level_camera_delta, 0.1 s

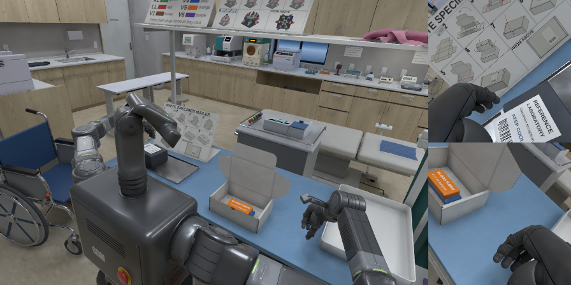R 346 637 624, -19 98 -5, 16 8 98, 34, tips 15 22 124, 21 71 125, 4 71 125, -12 72 122, -27 74 109. L -365 650 1291, 0 100 0, -56 0 -83, 96, tips 15 10 124, 21 -103 125, 4 -103 125, -13 -104 122, -28 -101 104. Base. Camera 788, 2 45 89, 100 -4 0

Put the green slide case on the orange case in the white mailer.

R497499505500500500499t500500500i500499500m500500501r500500499l500500500 L497505506499500500499t500500500i500501500m500500500r500500500l500499499 B512543501
